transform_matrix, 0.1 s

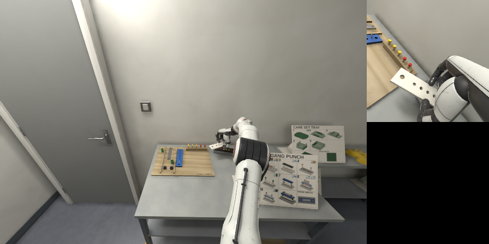R 722 -392 119, 0 5 -100, 100 7 0, 24, tips 23 35 155, 24 97 156, 9 64 89, -15 61 80, -31 59 72. Base. Camera 30 129 756, 85 -24 -46, -27 -96 0
matrix: -0.075 0.997 -0.002 0.722 0.996 0.075 0.050 -0.392 0.050 0.001 -0.999 0.119; gripper: 0.024; thumb: 0.023 0.035 0.155; index: 0.024 0.097 0.156; middle: 0.009 0.064 0.089; ring: -0.015 0.061 0.080; little: -0.031 0.059 0.072
base: 0.000 0.000 0.000

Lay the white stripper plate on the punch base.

matrix: 0.082 0.997 0.010 0.730 0.996 -0.082 0.040 -0.414 0.040 0.006 -0.999 0.122; gripper: 0.009; thumb: 0.025 0.055 0.148; index: 0.027 0.077 0.148; ring: -0.014 0.061 0.079; little: -0.030 0.059 0.073
